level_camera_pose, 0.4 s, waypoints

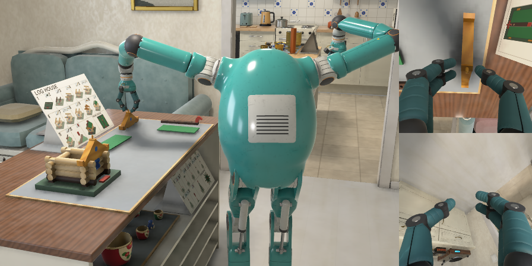R 675 383 2248, 12 95 28, -50 -19 85, 34, tips 0 -26 145, 12 25 147, -12 25 147. L -358 570 2210, 0 100 1, -95 0 30, 31, tips 0 24 146, 12 -23 146, -12 -24 147. Base. Camera 669, 0 30 95, 100 1 0
R669596812512595528450481585034t500500500i500500500m500500500 L411643802500600501405500530031t500500500i500500500m500500500 B500500500

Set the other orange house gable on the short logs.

Rt500499500 L410651803500600500405500530031t500499500
